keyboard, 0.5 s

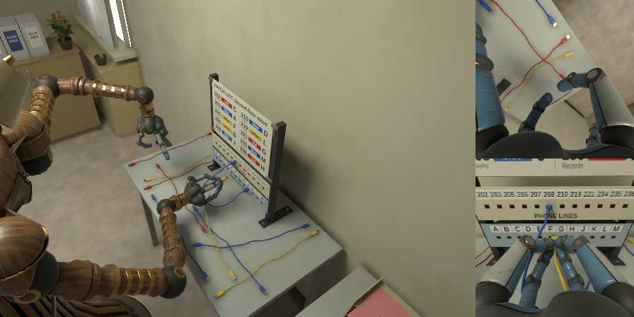R -74 1132 1134, 82 -2 57, 41 71 -57, 2, tips 0 -11 177, 11 -1 178, 0 10 178, -12 -1 177. L -404 1034 1293, 0 100 0, -79 0 -61, 20, tips 0 20 162, 146 0 157, 0 -20 163, -146 0 158. Base. Camera 2049, 1 65 76, 100 -2 0

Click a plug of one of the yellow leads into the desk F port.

R> d19 f28 w29 e1 x2 L> r1 x1
